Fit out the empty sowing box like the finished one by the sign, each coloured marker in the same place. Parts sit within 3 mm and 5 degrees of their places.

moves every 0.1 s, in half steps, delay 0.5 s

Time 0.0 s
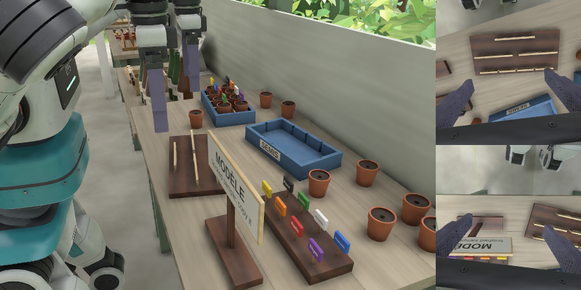C530 R470570399500600500481500598128e456515327 L482574464500600500481500598128e438523523

hold
R505496479
R512490445
R516486417
R518486405e463532436
R520484403e460532442
R520484403e464536449
R521486402e467536455
R521488402e466532460
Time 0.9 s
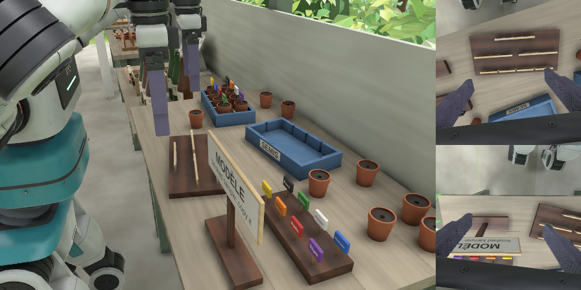C530 R473568389500600500481500598128e453519318 L482574464500600500481500598128e438523524

R516496414e467526467
R513508437e473520476
R507512463e482510487
R503506486
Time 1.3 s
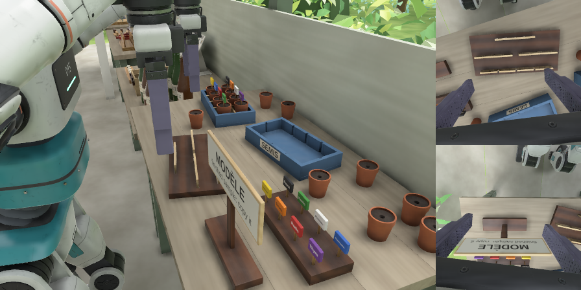C530 R477565367500600501481499598128e444527306 L482574464500600500481500598128e438524524

hold
hold
hold
B503500505
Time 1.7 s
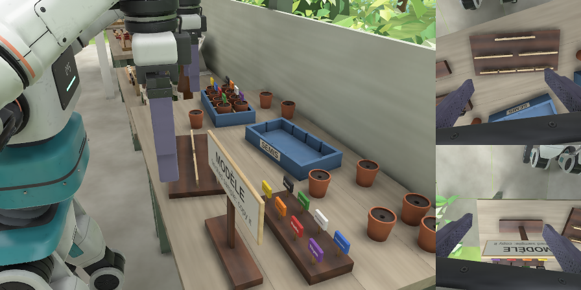C530 R480565353500600501481499598128e438532300 L482574464500600500481500598128e438524523

B510500519
B518501537
R504502504 L504502504 B525501551
B529501559
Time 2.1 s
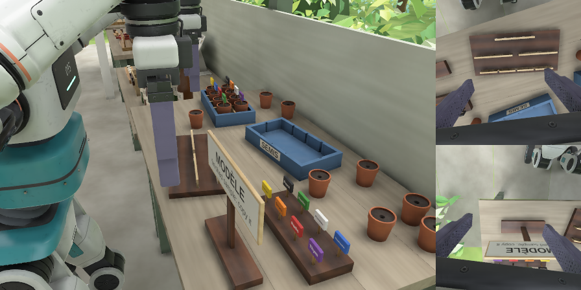C530 R480566352500600500481500598128e438532300 L482574464500600500481500598128e438524523

R501500501 L500500503 B529502560
R501500501 B526502553
L497500500 B520501541
B512500525
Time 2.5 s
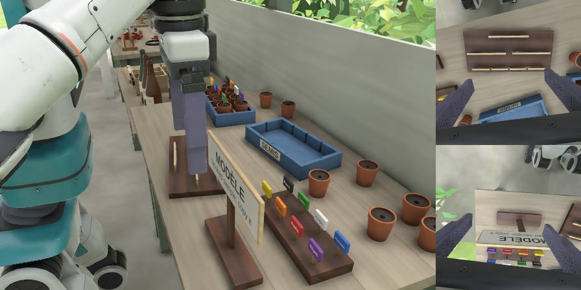C530 R494566365500600500471500596128e457532308 L484574476500600500471500596128e434523531

R497500494 B504500506
R496498493 L500498494 B499500487
B499500470
B500500456
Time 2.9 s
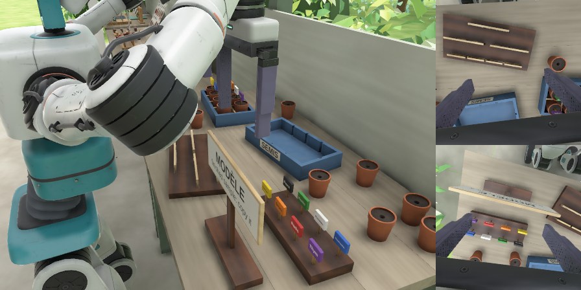C530 R513566388500600500456500590128e486532326 L485575496500600500456500590128e427524542

R501502499 B500500446
L501500499 B500500438
B500500434
R499500499 B500500435
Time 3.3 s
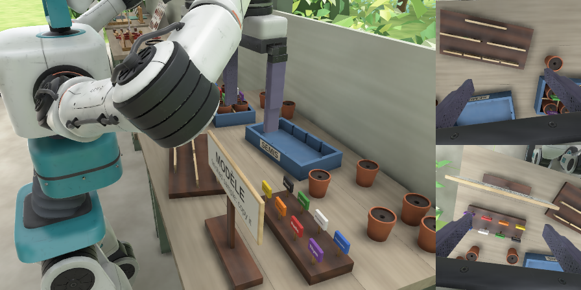C530 R512565384500600500458500591128e484532324 L487574494500600500458500591128e431524541

B500500440
B500500449
B500500462
R501500501 B500500478
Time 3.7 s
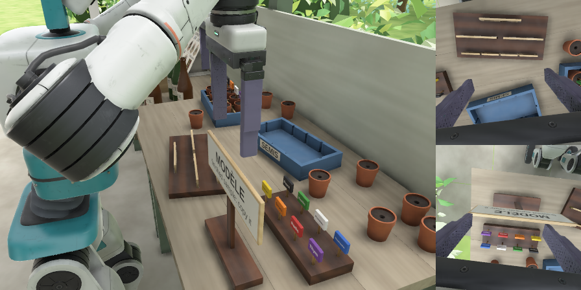C530 R502566364500600500476500597128e463532309 L498574476500600500476500597128e452524532

R503500503 L500500503
hold
L500500503
R500500500
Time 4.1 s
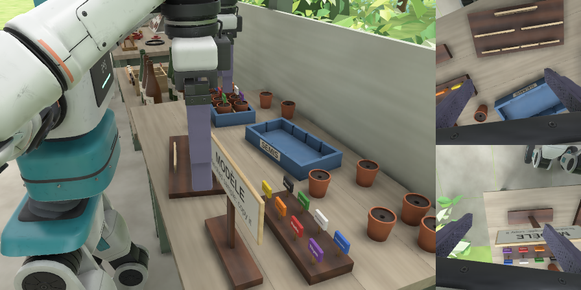C530 R490566348500600500492500600128e443532301 L504574459500600500492500600128e468523522

hold
hold
L497514506497488500460
L494528508497474500460
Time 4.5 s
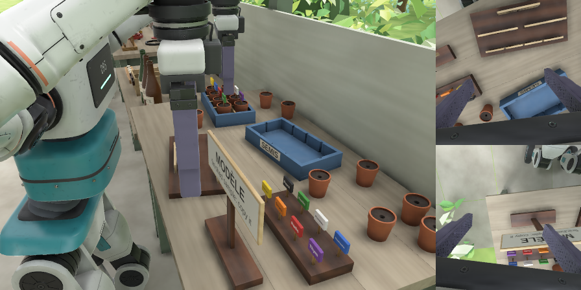C530 R490566347500600500493500600128e442532300 L505574458500600500493500600128e468524522

L492536512497466500460
L492540512496464501500
L491540511493464501460
L491540511494464500460
L492540512496464501460
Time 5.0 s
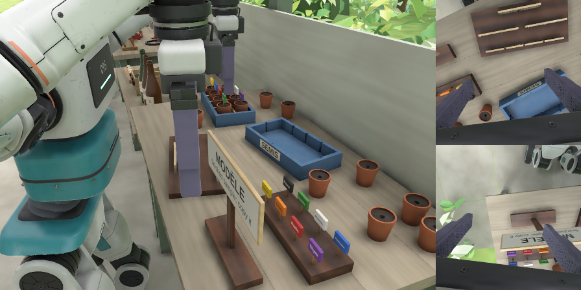C530 R489566347500600500493500600128e442532300 L504576459500600499486501599128e468525524

L492538512494464503471
L492538512494464503500e486510523
L491540511494466503500
L491540511494466503500
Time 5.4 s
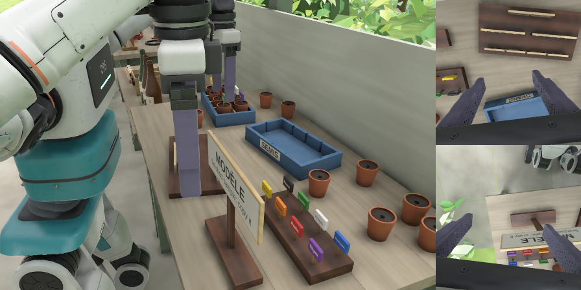C530 R490566347500600500493500600128e442532300 L502585461501600495459505591067e466529531

L492540512496464504500
L492538512496464504500
L491538511496464504500
L490540512496464504500
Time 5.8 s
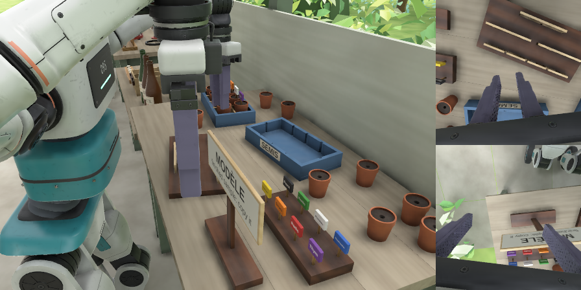C530 R490566347500600500493500600128e442532300 L500594464501600492435507576028e463532536

L492540512494464503500
L492540512494464503500
L491538511494466505500e485512519
L492538512494466505500
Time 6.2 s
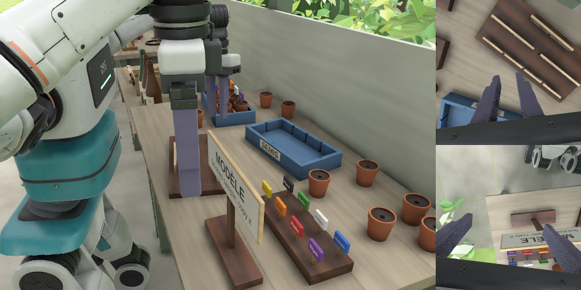C530 R490566347500600500493500600128e442532300 L498603467501599488417507555028e461536541

L492540512494464505500
L493542510495464507500
L494538508495466507500
L497532506496472504500
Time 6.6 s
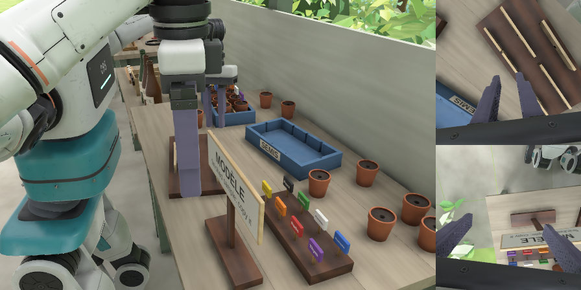C530 R489566347500600500493500600128e442532300 L497612469502599485405507529028e458540545

L497524503497480503500
L499514501499488501500
hold
hold
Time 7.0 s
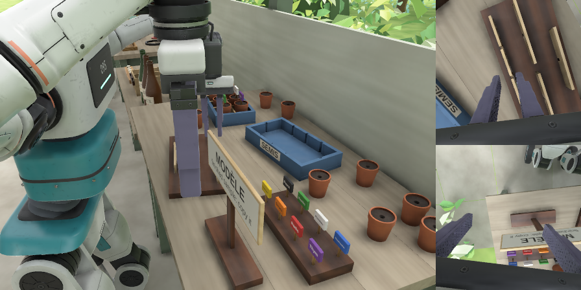C530 R489566347500600500493500600128e442532300 L495621472502598481400502502028e455544549

hold
L501522499
L501544499
L501548499
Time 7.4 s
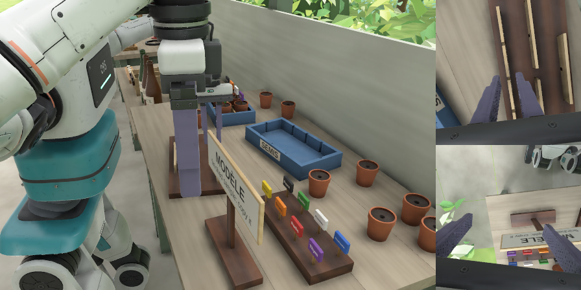C530 R489566347500600500493500600128e442532300 L494626472503598479401500488028e454546549

L501540501e506512497
L500526500e506502495
L500510500e501500499
L500502500
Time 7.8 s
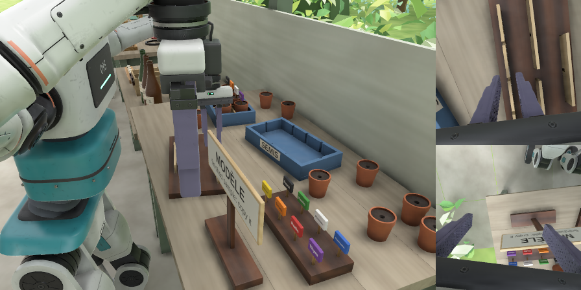C530 R489566347500600500493500600128e442532300 L495631472503598480401500488028e455548549

hold
hold
L500500500500500500472
hold
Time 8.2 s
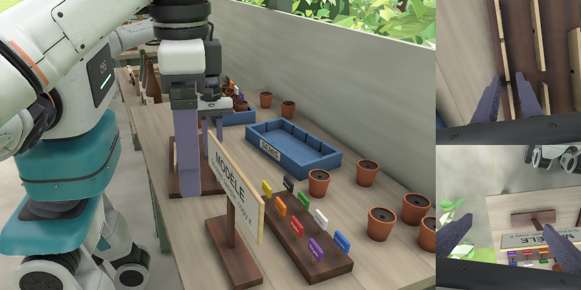C530 R489566347500600500493500600128e442532300 L495637472503598480401500488028e456549548

hold
hold
hold
hold
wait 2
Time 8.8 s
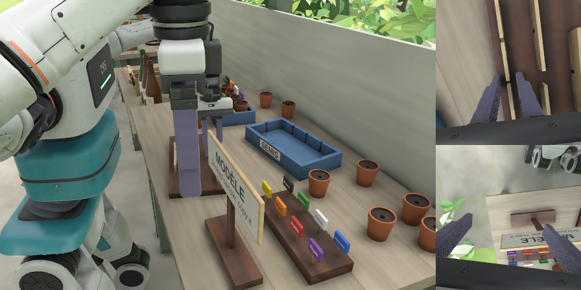C530 R489566347500600500493500600128e442532300 L495637472503598479401500488011e456549548

L500478500
L503452500
L520434504500494500500
L541428509500488503500
L566442515500488503500
L586462519500488500500
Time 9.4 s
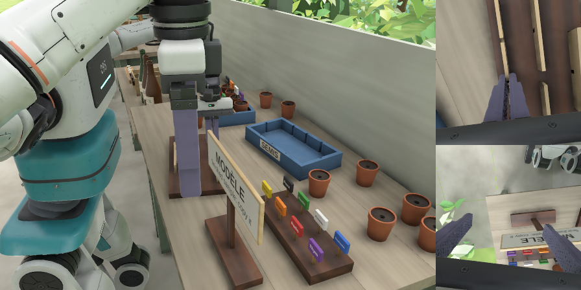C530 R490566347500600500493500600128e442532300 L495636472503598480401500488005e456549549

L594478519500486500500e527490473
L595488521501484499500
L600492523500484497500
L600498523500486497500
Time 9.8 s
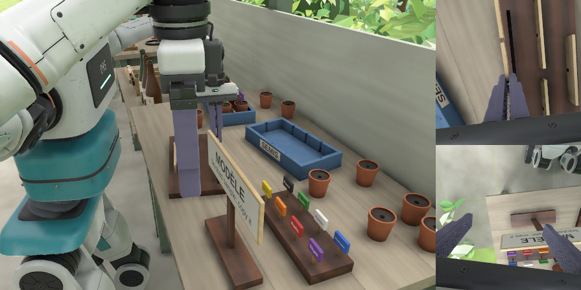C530 R489566347500600500493500600128e442532300 L501622474503598479402500483005e456544547

L598502524501486499500
L598502521501486499500
L598506521502486496500
L595512521502486496500
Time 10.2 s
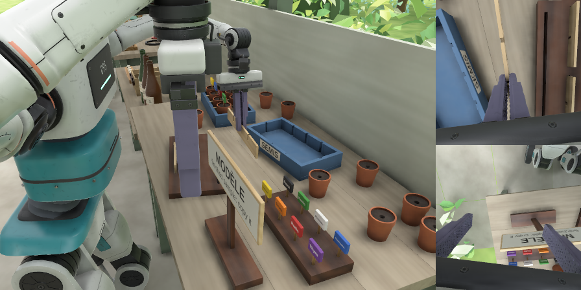C530 R489566347500600500493500600128e442532300 L522617478505598480404499472005e464543540

L573522517500488497500
L545530510501490499500
L522522507
hold
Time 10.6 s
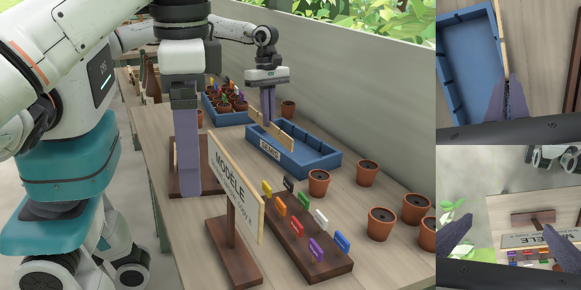C530 R490566347500600500493500600128e442532300 L544617483506598480407498462005e473547528

hold
hold
L501504499497500497500
L504508496495500494500
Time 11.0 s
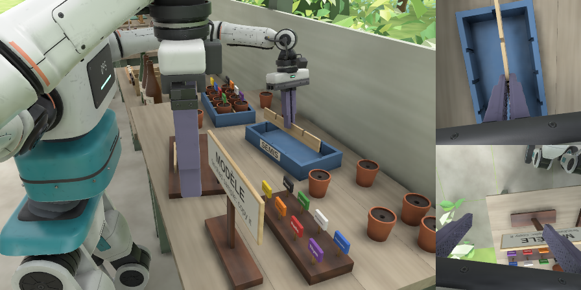C530 R490566347500600500493500600128e442532300 L557622486508598481411499455005e479552517

L503514497494500497500
L499516499
L499512501
L497506506503500500500
